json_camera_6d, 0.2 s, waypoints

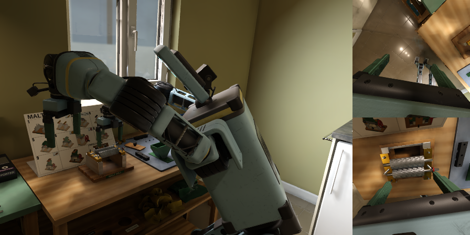R -319 112 1218, -7 96 28, 62 -17 76, 110. L -337 57 764, -7 96 28, 23 -25 94, 110. Base. Camera 627, 7 -96 -28
{"right": {"position": [-0.319, 0.112, 1.218], "rotation": [-0.778, -0.226, 0.586, 0.624, -0.174, 0.762], "gripper": 0.110}, "left": {"position": [-0.337, 0.057, 0.764], "rotation": [-0.971, -0.129, 0.201, 0.228, -0.254, 0.940], "gripper": 0.110}, "base": [0.000, 0.000, 0.000]}

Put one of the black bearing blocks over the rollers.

{"right": {"position": [-0.307, 0.098, 1.230], "rotation": [-0.866, -0.196, 0.460, 0.495, -0.207, 0.844], "gripper": 0.110}, "left": {"position": [-0.337, 0.057, 0.764], "rotation": [-0.971, -0.129, 0.201, 0.228, -0.254, 0.940], "gripper": 0.110}, "base": [0.000, 0.000, 0.000]}
